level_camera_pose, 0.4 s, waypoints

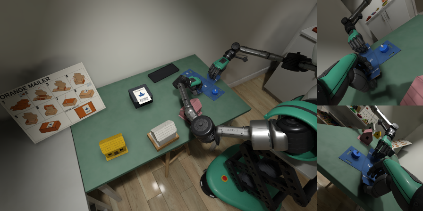R 381 833 858, -21 96 -17, -75 -27 -60, 30, tips 15 24 124, 21 69 126, 4 69 126, -12 70 122, -28 71 110. L 232 833 741, 21 97 16, -76 26 -60, 30, tips 15 -24 124, 21 -69 125, 4 -69 125, -12 -70 122, -27 -71 109. Base. Camera 861, -1 80 60, 100 2 0
R595708465479596483425473440030t500500500i500500500m500500500r500500500l500500500 L558708435521597516424526440030t500500500i500500500m500500500r500500500l500500500 B500500500

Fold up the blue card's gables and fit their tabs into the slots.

R594705464481596482425474439020t500505500i500494500m500495500r500494500l500495500 L560705436521597514425525438021t500495500i500504500m500505500r500505500l499505500
